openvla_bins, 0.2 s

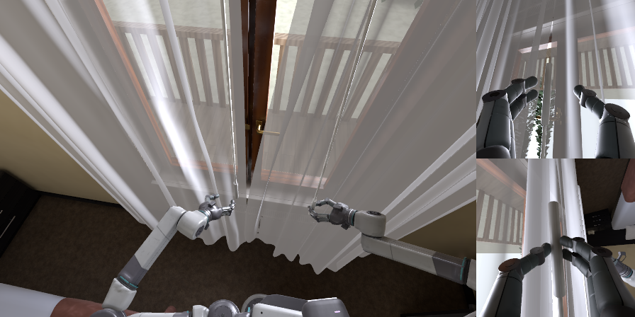R 316 202 1063, -64 -9 76, -60 67 -43, 11, tips 0 -14 145, 12 14 146, -12 14 146. L -61 180 1094, 42 -23 88, -86 -42 30, 56, tips 0 37 146, 12 -36 147, -12 -36 147. Camera 2210, -3 -55 -83

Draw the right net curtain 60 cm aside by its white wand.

145 132 125 129 128 129 0 128 128 128 128 128 128 128 128 128 133 128 127 128 121 117 114 128 128 128 128 128 128 128 128 128
